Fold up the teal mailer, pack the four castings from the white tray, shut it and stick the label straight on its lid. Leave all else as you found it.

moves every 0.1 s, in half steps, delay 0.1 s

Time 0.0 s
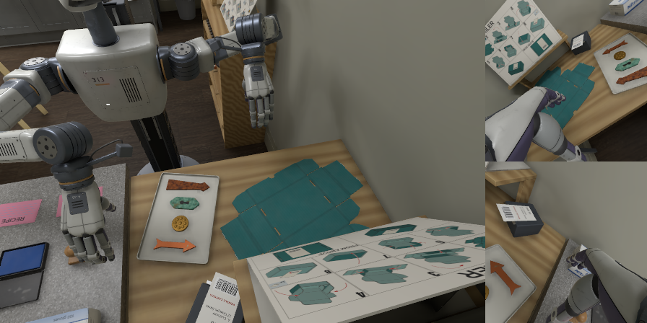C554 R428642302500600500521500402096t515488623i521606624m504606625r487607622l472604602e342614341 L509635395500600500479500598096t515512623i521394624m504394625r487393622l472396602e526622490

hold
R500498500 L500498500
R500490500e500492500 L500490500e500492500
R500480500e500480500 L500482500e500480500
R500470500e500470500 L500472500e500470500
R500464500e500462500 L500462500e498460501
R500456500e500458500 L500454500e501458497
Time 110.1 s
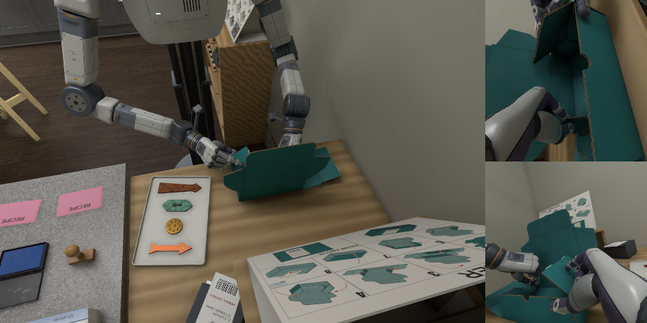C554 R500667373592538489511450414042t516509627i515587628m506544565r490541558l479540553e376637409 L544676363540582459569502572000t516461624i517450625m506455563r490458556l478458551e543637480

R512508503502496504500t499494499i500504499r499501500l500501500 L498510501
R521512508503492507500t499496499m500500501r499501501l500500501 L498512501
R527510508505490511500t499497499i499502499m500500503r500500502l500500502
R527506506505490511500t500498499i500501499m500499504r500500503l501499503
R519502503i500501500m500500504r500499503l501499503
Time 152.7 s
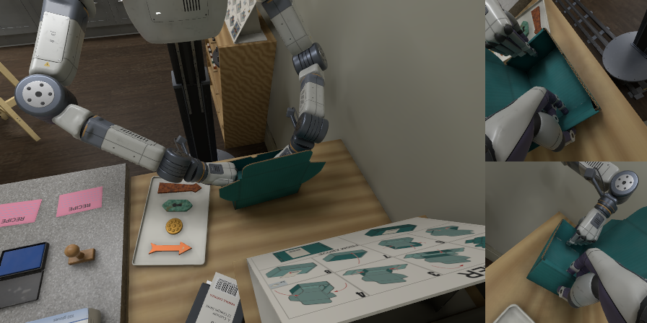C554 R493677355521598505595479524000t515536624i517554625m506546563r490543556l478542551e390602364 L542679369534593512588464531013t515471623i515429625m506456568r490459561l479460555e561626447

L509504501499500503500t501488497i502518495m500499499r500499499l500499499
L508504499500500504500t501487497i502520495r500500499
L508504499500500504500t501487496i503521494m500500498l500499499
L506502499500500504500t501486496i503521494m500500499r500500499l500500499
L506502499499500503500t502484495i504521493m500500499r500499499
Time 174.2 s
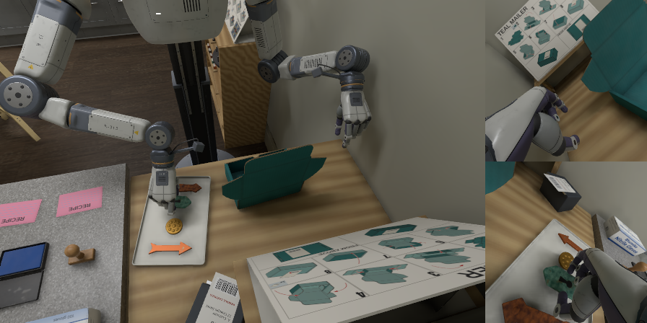C554 R452679339500600500501500400021t517521607i517571608m506544568r490541560l478540555e371608373 L578645377501598479495521598030t515484624i515422625m506457575r490459566l479461559e532642464

Rt500512496i502487495m500500498r500501498l500501498
R518488506500492500500
R547468515500476500500e518486481
R574450525500464500500t500514495i502486494m500501499r500500499e532480473
R585444531500460500500e540480472
R591450535500466500500t500515495i502485494m500501498r500501499l501500499e553488475
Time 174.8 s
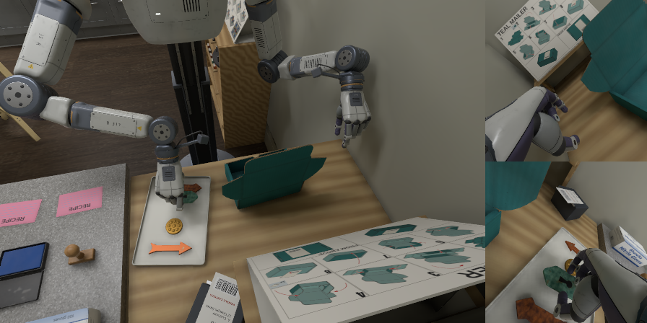C554 R459674341500600500514500401021t517521607i517571608m506544566r490542558l478541553e374606370 L578645377501598479495521598030t515484624i515422625m506457575r490459566l479461559e532643464

R593464539500476500500e568498480
R598476545500486500500t501516494i503483493r500501499e584510488
R603486548e598518495
R611492546e610520503
R613498541t501517494m500500499r500500499l500501499e615518510
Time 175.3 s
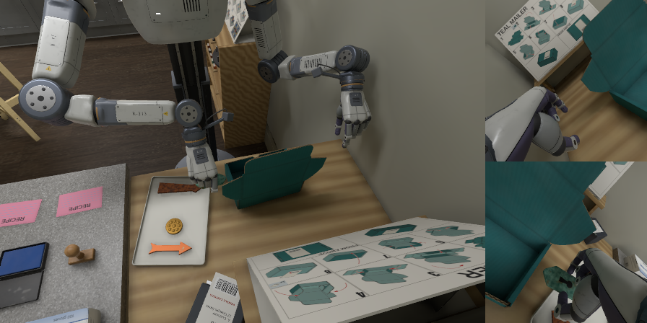C554 R479666350500600500532500405022t516521607i517571608m506545564r490543557l479541552e391606366 L578645377501598479495521598030t515484624i515422625m506457575r490459566l479461559e532642464

R613502535e614514517
R606508529e607512522
R585524521e585514527
R553550512e553520527
R523574503e527526528
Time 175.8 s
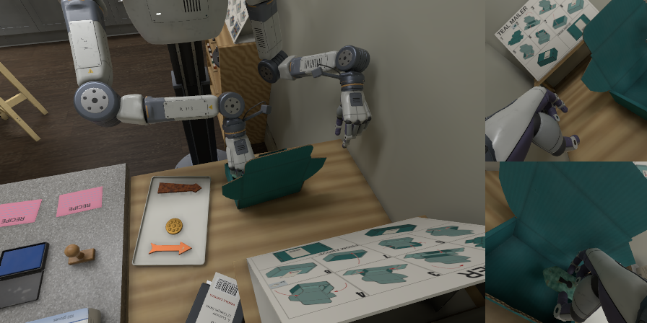C554 R506667358500600500532500405022t516521607i517571608m506545563r490543556l478542551e417609370 L578645377501598479495521598030t515484624i515422625m506457575r490459566l479461559e532643464

R506584499e514528527
R499576498e508526525
R498560501e506520519
R498538501
hold
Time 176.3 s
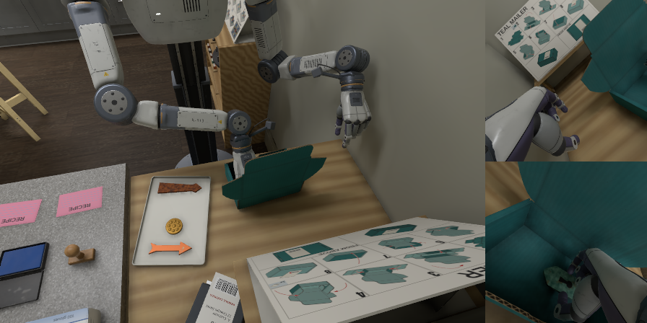C554 R511685359500600500532500405022t516521607i517571608m506545563r490543556l478542551e422615376 L578645377501598479495521598030t515484624i515422625m506457575r490459566l479461559e532643464

R500504500
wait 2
Rt500513496i502487495
Rt500504499i501495499
Rt500499500i500501500
Rt499497500i500503500
Rt499495501i499505500
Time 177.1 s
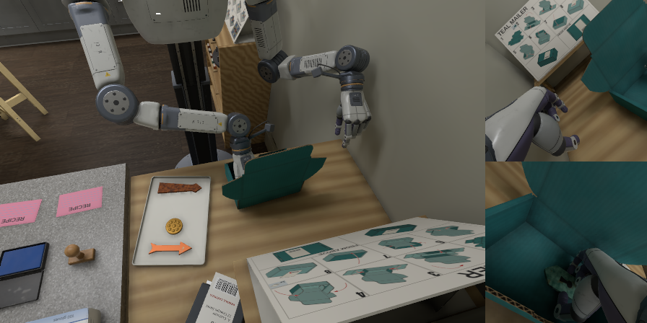C554 R511687359500600500532500405022t516521607i517572608m506545563r490543556l478542551e422616377 L578645378501598479495521598030t515484624i515422625m506457575r490459566l479461559e532643464

Rt499488510i498517512m500499505r500499502l501498502
Rt500486516i499519517m500499506r500498506l500499503
Rt502487515i499517516m500500506r500499504l501498506
Rt501489509i501513509m500500506r500499503l500499504
Rt501490503i501516503m500500505r500500502
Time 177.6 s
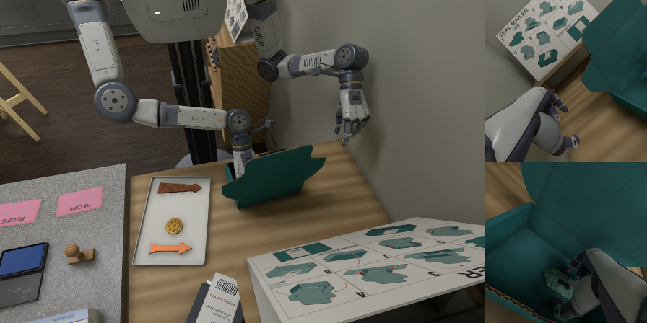C554 R511683360502600498532498405033t515513622i515579625m506544569r490541561l479540555e422615376 L577644378502598479495522598030t515484624i515422625m506457575r490459566l479461559e532642464

Ri501511501m500499504l500500502
Ri501509500r500500502
R490532502t502489499i501510499m500500501r500500502l500500502
R492518501t501495501i500503499r500499503
R493500499t500504501i499491499m500500498r500500501l501500500
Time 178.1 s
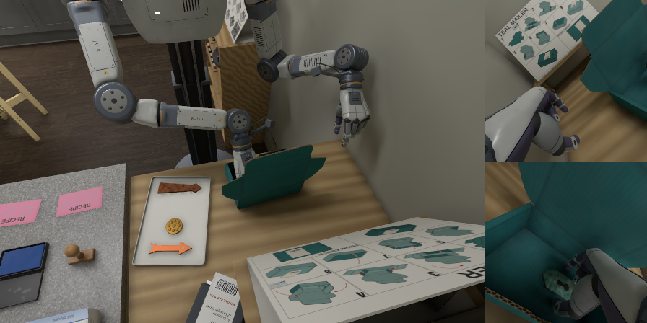C554 R511683359502600499532498405039t516513623i516590626m506543574r490541564l478540558e422615376 L577644378501598479495521598030t515484624i515422625m506457575r490459566l479461559e532643464

R496480500t500515500i500478499m500500497r500500497l501500497
R496458502t500517498i501477498m500500497r500500497
R497428503t499488499i499509498m500500502r500500502l500500502e495474478
R494412502i499518499r500499503l500499503e492466471
R481414495r500500502e478466468
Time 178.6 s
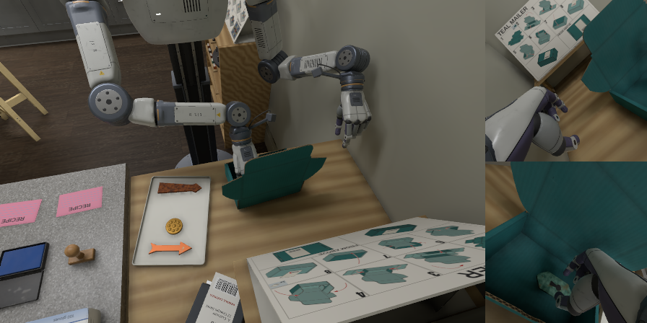C554 R511673359501600500532500405028t516517624i516578625m506543572r490540564l479539558e420613373 L578645378501598479495521598030t515484624i515422625m506457575r490459566l479461559e532643464

R459432489r500500501e457474470
R427458481e426482473
R400482475e403486476
R386496466e388488482
R388502461e387484489
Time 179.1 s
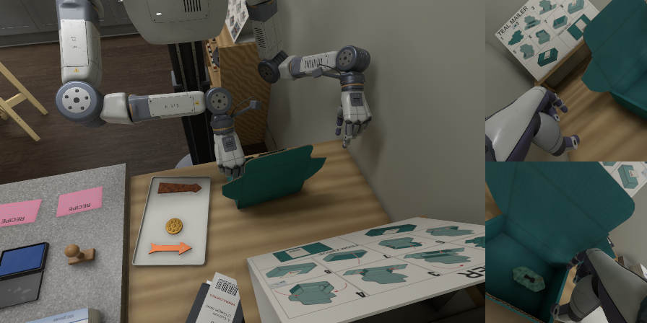C554 R495661356500600500532500405047t515504623i515590624m506543574r490540566l479539559e407607367 L578645377501598479495521598030t515484624i515422625m506457575r490459566l479461559e532643464

R393506452e392480496
R399510447e396478501
R404516438500502500500e406478505
R412520431500504500500e419478508
R421528421500508500500e437482510
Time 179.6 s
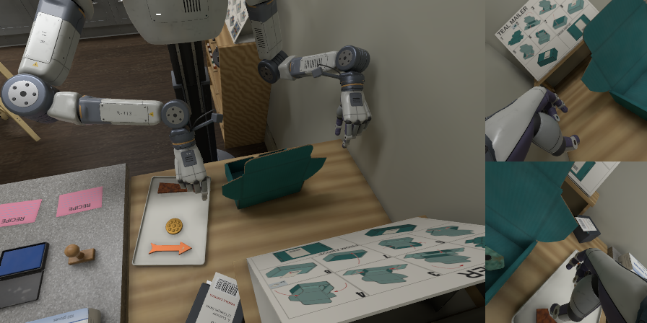C554 R470664343500600500531500405047t515504623i515590624m506543574r490540566l479539559e381602366 L578645377501598479495521598030t515484624i515422625m506457575r490459566l479461559e532643464

R427534416500510500500e454486509
R433540413500510500500
R440542421500508500500
R459552446500506500500
R477558471
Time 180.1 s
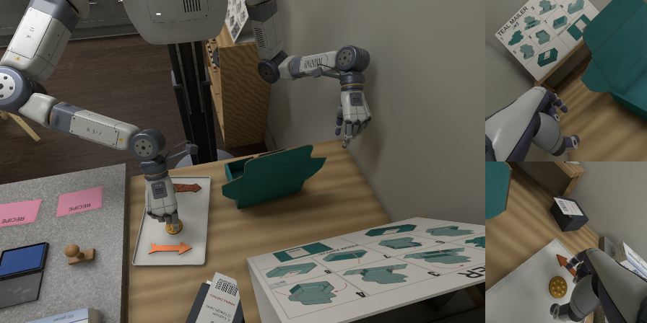C554 R455671326500600500525500403047t515504623i515590624m506543574r490540566l479539559e370599368 L578645377501598479495521598030t515484624i515422625m506457575r490459566l479461559e532643464

R493542490
hold
R500502500
hold
hold
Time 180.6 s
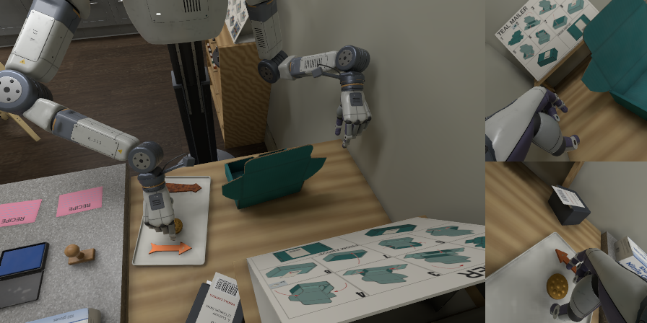C554 R452679322500600500524500403047t515504623i515590624m506543574r490540566l479539559e371602369 L578645377501598479495521598030t515484624i515422625m506457575r490459566l479461559e532643464

R500512500t501503496i500495493
R500524500t500505493i500495492
R500530500t500504493i500496492
R501526502t500505491i500496492
R501520502t500505491i500495492
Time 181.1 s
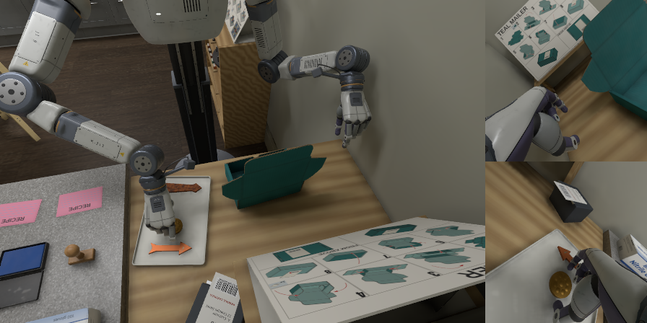C554 R452683322500600500524500403040t515509617i515584617m506543574r490540566l479539559e371604370 L578645377501598479495521598030t515484624i515422625m506457575r490459566l479461559e532643464

R502514499t501506492i501495493
R499510498t501505494i501496496
Rt501505497i501496498
R500502500t500505499i500496500
Rt500505500i500495500
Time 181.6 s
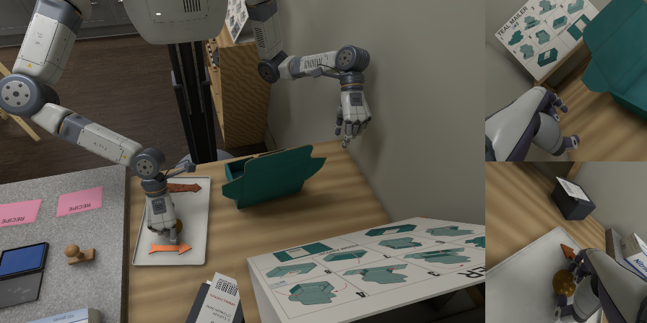C554 R452686322500600500524500403028t516517607i516577608m506543574r490540566l479539559e373606371 L578645377501598479495521598030t515484624i515422625m506457575r490459566l479461559e532643464

Rt500502500i500499500
Rt501504499i501496499m500500498r500500499l500501499
Rm500500497r500500497l500501498
Rt500505499m500500497
R500496500t500506499i501495499m500500497r500500497l500500497e500492496
R498490501i501494498m500500497
R500482500t500507498i501493498m500500497r499501498l500500498
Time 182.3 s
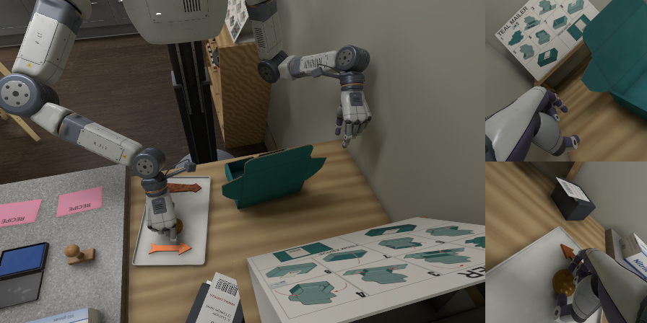C554 R452685322500600500524500403026t517518607i517576608m506544570r491540562l479540556e373605371 L578645377501598479495521598030t515484624i515422625m506457575r490459566l479461559e532643464

R500474500t500508498m500500497r499501498l501501498
R502468499
R500468500t500509498i501491497m500500497r500501497l500501498
R500478500
Rt500510497i501490496m500501498l500501498
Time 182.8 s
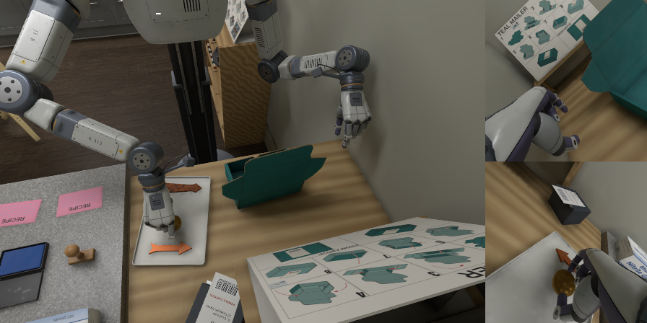C554 R452679322500600500524500403026t517518607i517576608m506544566r490541559l478541554e371603370 L578645377501598479495521598030t515484624i515422625m506457575r490459566l479461559e532642464

Rm500501498r500501498l500501498
hold
hold
R524482531500498500500
R548466562500494500500e514498492
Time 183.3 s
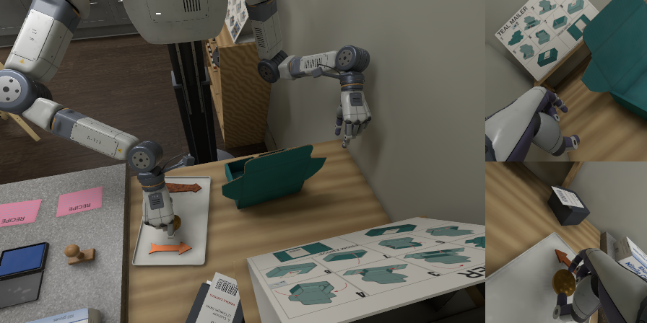C554 R452678322500600500524500403027t517519607i516576608m506545564r490542557l478542551e370602370 L578645377501598479495521598030t515484624i515422625m506457575r490459566l479461559e532642464

R564454584500490500500
R564454584500490500500
R569458580500492500500
R573466575500494500500e556512489
R584474569501496502500e574516490
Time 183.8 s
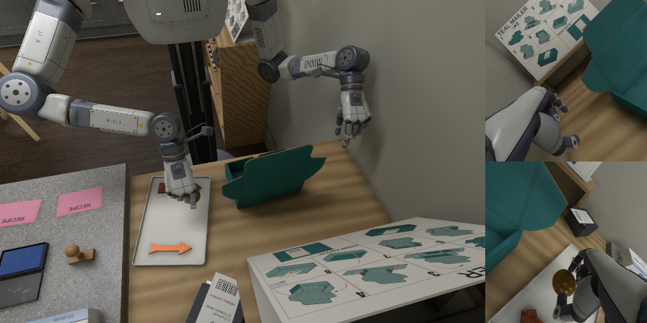C554 R467668341501600500530499405026t517519607i516576608m506545564r490542557l478542551e376603368 L578645377501598479495521598030t515484624i515422625m506457575r490459566l479461559e532643464

R593482560e588518493
R599490554500496500500e597520498
R604494549500494500500e598516502
R605496542500490500500e600512505
R607498537502488499500e600508510
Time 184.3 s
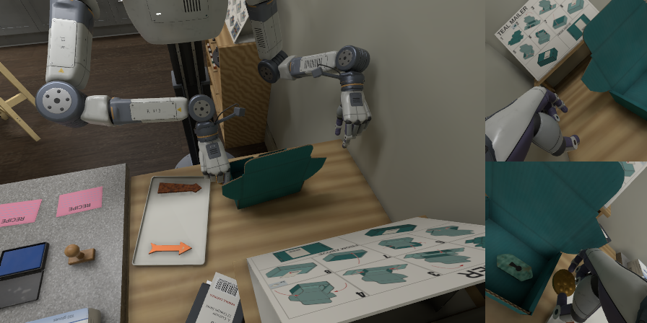C554 R490665354500600500534500406026t517519607i516576608m506545564r490542557l478542551e396607366 L578645377501598479495521598030t515484624i515422625m506457575r490459566l479461559e532643464

R608502535500484500500e597504513
R609502532500482500500e596498516
R609500532500482500500e596496520
R608500530499482498500e593494526
R597508528499484498500e584494529
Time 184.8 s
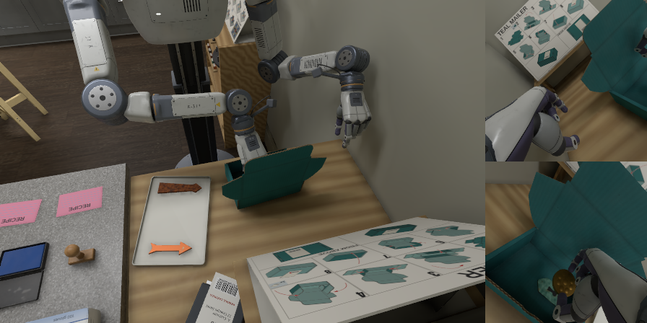C554 R514665361500600500545501411026t517519607i516576608m506545564r490542557l478542551e420608370 L578645377501598479495521598030t515484624i515422625m506457575r490459566l479461559e532643464

R584518523499486498500e571500533
R554542514499490498500e544526542
R527566506e521542545
R505580502
R499578498
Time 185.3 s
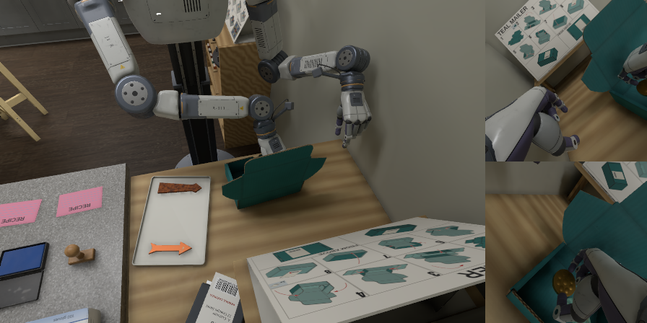C554 R531674366500600500554500416026t517519607i516576608m506545564r490542557l478542551e435611379 L578645377501598479495521598030t515484624i515422625m506457575r490459566l479461559e532643464

R497564499
R497548499500500500500
R498526501
Re499508509
hold
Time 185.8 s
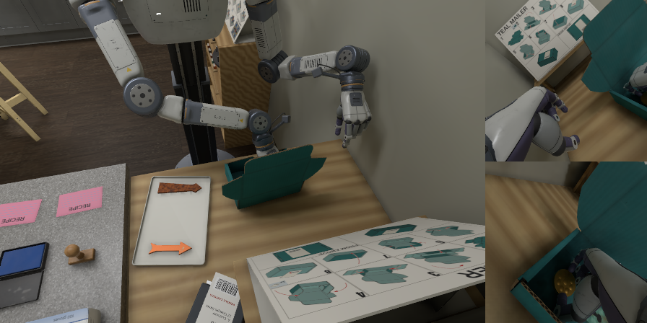C554 R531686366500600500554500416027t517519607i516576607m506545564r490542557l478542551e437616384 L578645377501598479495521598030t515484624i515422625m506457575r490459566l479461559e532643464

hold
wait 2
Rt499508498i502492498m500500499r500501499
Rt500503499i501497499m500500499r500500499
Rt500499500i500501500m500500501r500499500
Rt500497501i499503501m500500501r500500501
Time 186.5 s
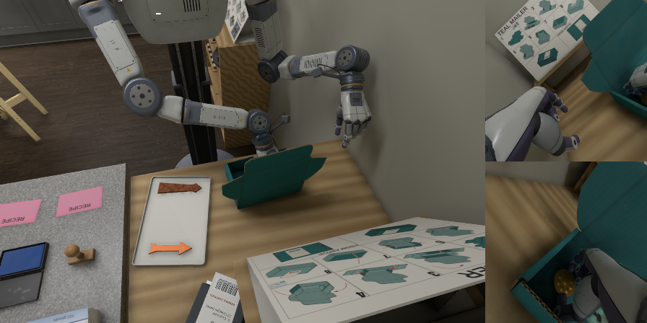C554 R531686366500600500554500416027t517518607i517576607m506545563r490543556l478542551e436616385 L578645377501598479495521598030t515484624i515422625m506457575r490459566l479461559e532642464

Rt499494505i498505505
Rt499490512i499509514m500499504r500499502l501498502
Rt499492511i500506511m500499507r500497504l500499503
Rt498493508i500506508m500499507r500498506l501498505
Rt499492504i500510504m500500506l500499503
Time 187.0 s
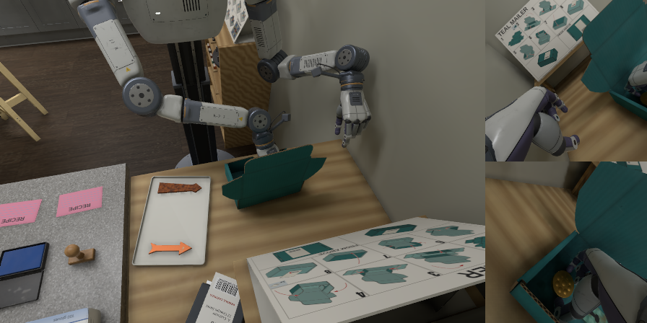C554 R531684366501600500554499416033t516514617i515580619m506543569r490540560l478540554e436616385 L578644378501598479495521598030t515484624i515422625m506457575r490459566l479461559e532642464

Rt497490503i500510503m500500504r500500503l500500502
Rt498490501i500510502r500500502l500500502
Ri500510501r500500502
R495518498t499490499i500509500r500500502
R497504497t500493499i500509500l500500502
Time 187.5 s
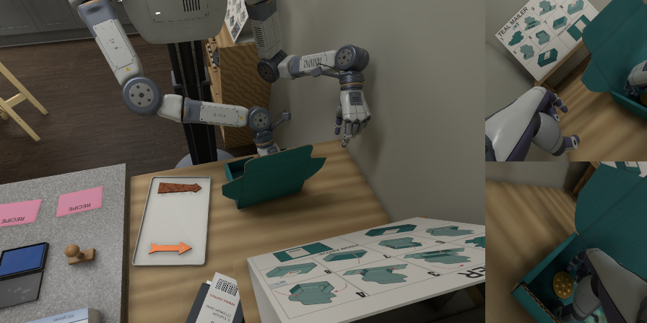C554 R532684366501600499554499416040t513509620i515585622m506543574r490540565l478540558e437616384 L578645378501598479495521598030t515484624i515422625m506457575r490459566l479461559e532642464

R497486497t500495499r500500501
R498464496t501500500
R499442498t502503501i500498499l501499501
R496418502i500494499
R489402500500502500500e487470464
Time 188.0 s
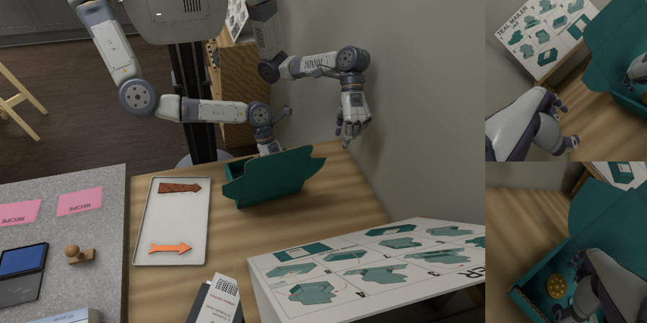C554 R531676366500600500554500416047t514505620i515592621m506543574r490540566l479539560e435615382 L578645377501598479495521598030t515484624i515422625m506457575r490459566l479461559e532642464

R464418491500506500500e466476460
R432452479501512502500e441492462
R405482471501516502500i500499500e418506470
R390492466500518500500e406510473
R384498467500518500500e399508478
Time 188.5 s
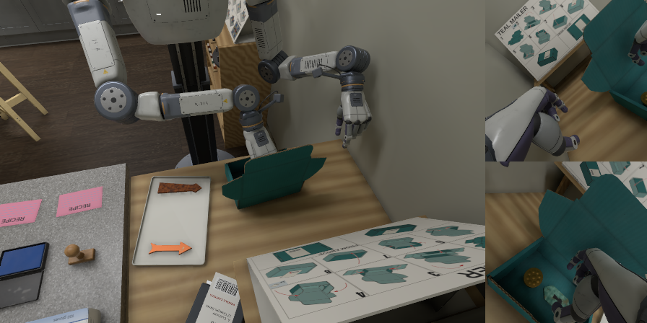C554 R517662362500600500547500412044t515506620i515587621m506543574r490540566l479539560e425612374 L578645377501598479495521598030t515484624i515422625m506457575r490459566l479461559e532643464

R385500469501518502500e400506484
R386500468501518502500e399502488
R386502466501516502500e397498494
R384504467500512500500e392492496
R385506470500508500500e390486501
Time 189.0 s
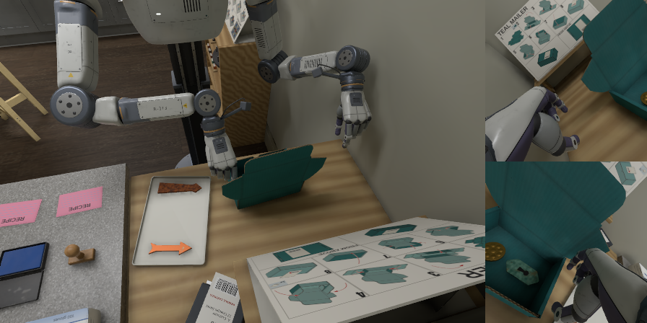C554 R489662355500600500534500406044t515506620i515587621m506543574r490540566l479539560e400613370 L578645377501598479495521598030t515484624i515422625m506457575r490459566l479461559e532643464

R388512476500506500500e393486509
R393516484501510502500e403490517
R399526497501520502500e418500526
R404534510500530500500e432508533
R411544520500536500500
